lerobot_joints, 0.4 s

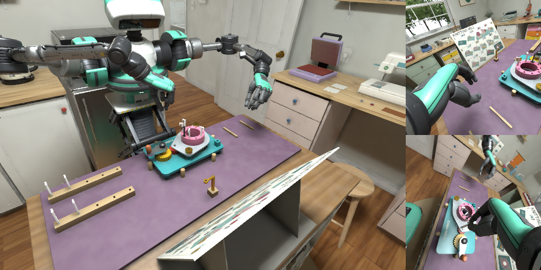R joints 128 55 -105 111 124 -58 -21, 426 -83 221, -1 2 -100, 29 96 2, 0, tips 15 39 125, 16 53 126, 7 44 64, -10 43 57, -22 42 52. L joints 117 78 -107 102 126 -43 -10, 519 253 177, 1 -47 -88, -88 41 -23, 31, tips 15 -24 124, 23 -69 125, 6 -70 125, -10 -40 66, -22 -39 60. Torso joints 227. Base. Camera 1005 -380 558, -64 52 -57, 61 79 4
{"right_j1.pos": 128.4, "right_j2.pos": 54.7, "right_j3.pos": -104.5, "right_j4.pos": 111.2, "right_j5.pos": 124.4, "right_j6.pos": -58.3, "right_j7.pos": -21.4, "right_grip.pos": 0, "right_thumb_x.pos": 14.7, "right_thumb_y.pos": 38.8, "right_thumb_z.pos": 124.5, "right_index_x.pos": 16.3, "right_index_y.pos": 53.2, "right_index_z.pos": 125.9, "right_middle_x.pos": 6.7, "right_middle_y.pos": 44.3, "right_middle_z.pos": 64.4, "right_ring_x.pos": -9.9, "right_ring_y.pos": 42.7, "right_ring_z.pos": 56.9, "right_little_x.pos": -22.0, "right_little_y.pos": 41.5, "right_little_z.pos": 51.7, "left_j1.pos": 117.3, "left_j2.pos": 78.1, "left_j3.pos": -107.3, "left_j4.pos": 101.8, "left_j5.pos": 126.2, "left_j6.pos": -43.5, "left_j7.pos": -9.7, "left_grip.pos": 32, "left_thumb_x.pos": 15.1, "left_thumb_y.pos": -24.0, "left_thumb_z.pos": 124.3, "left_index_x.pos": 23.4, "left_index_y.pos": -69.5, "left_index_z.pos": 125.1, "left_middle_x.pos": 6.0, "left_middle_y.pos": -69.7, "left_middle_z.pos": 125.1, "left_ring_x.pos": -10.2, "left_ring_y.pos": -40.0, "left_ring_z.pos": 65.9, "left_little_x.pos": -21.6, "left_little_y.pos": -38.6, "left_little_z.pos": 59.6, "t1.pos": 227.0, "forward.pos": 0.0, "left.pos": 0.0, "turn_left.pos": 0.0}

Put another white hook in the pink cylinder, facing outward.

{"right_j1.pos": 130.3, "right_j2.pos": 40.6, "right_j3.pos": -105.9, "right_j4.pos": 109.6, "right_j5.pos": 118.2, "right_j6.pos": -48.8, "right_j7.pos": -2.4, "right_grip.pos": 0, "right_thumb_x.pos": 15.7, "right_thumb_y.pos": 47.0, "right_thumb_z.pos": 121.6, "right_index_x.pos": 17.2, "right_index_y.pos": 44.6, "right_index_z.pos": 123.0, "right_middle_x.pos": 6.7, "right_middle_y.pos": 44.5, "right_middle_z.pos": 65.0, "right_ring_x.pos": -9.9, "right_ring_y.pos": 42.8, "right_ring_z.pos": 56.9, "right_little_x.pos": -21.7, "right_little_y.pos": 41.5, "right_little_z.pos": 51.6, "left_j1.pos": 117.3, "left_j2.pos": 78.1, "left_j3.pos": -107.3, "left_j4.pos": 101.8, "left_j5.pos": 126.2, "left_j6.pos": -43.5, "left_j7.pos": -9.7, "left_grip.pos": 32, "left_thumb_x.pos": 15.3, "left_thumb_y.pos": -24.1, "left_thumb_z.pos": 124.3, "left_index_x.pos": 23.4, "left_index_y.pos": -69.4, "left_index_z.pos": 125.1, "left_middle_x.pos": 6.2, "left_middle_y.pos": -70.3, "left_middle_z.pos": 125.1, "left_ring_x.pos": -10.3, "left_ring_y.pos": -39.9, "left_ring_z.pos": 65.9, "left_little_x.pos": -21.3, "left_little_y.pos": -38.6, "left_little_z.pos": 59.7, "t1.pos": 227.1, "forward.pos": 0.0, "left.pos": 0.1, "turn_left.pos": 0.0}
